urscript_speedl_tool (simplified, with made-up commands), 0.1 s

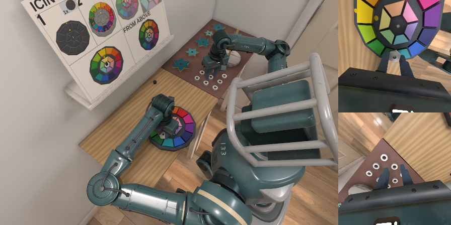R 219 722 683, -1 100 0, -93 0 -38, 31. L -9 749 378, 0 100 0, 84 0 -55, 29. Base. Camera 819, 2 84 54, 100 -2 0

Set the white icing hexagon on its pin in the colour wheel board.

right: speedl(in_tool([0.000, 0.000, 0.000, 0.00, 0.00, 0.00]), a=5)
right: rq_move(183)
left: speedl(in_tool([0.188, -0.037, 0.020, -0.01, 0.01, 0.22]), a=5)
left: rq_move(196)
set_base([0.000, 0.000, 0.00])
